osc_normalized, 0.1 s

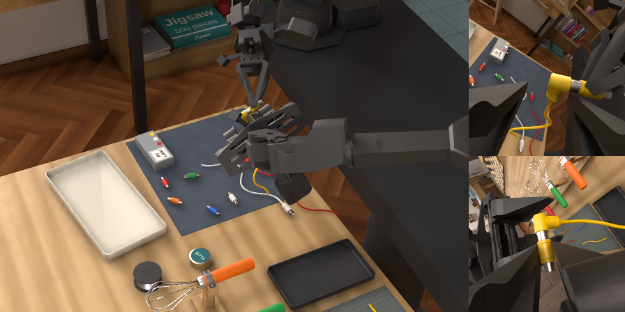R 414 27 1066, 25 80 -54, -33 -46 -83, 10. L 439 47 1037, -13 -88 -46, -91 -8 41, 36. Camera 855 951 1876, -30 -68 -67, -93 38 3

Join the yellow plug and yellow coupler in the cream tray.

[0.000, 0.000, 0.000, 0.000, 0.000, 0.000, 1.00, 0.002, 0.010, -0.004, -0.001, 0.005, 0.004, -0.08]
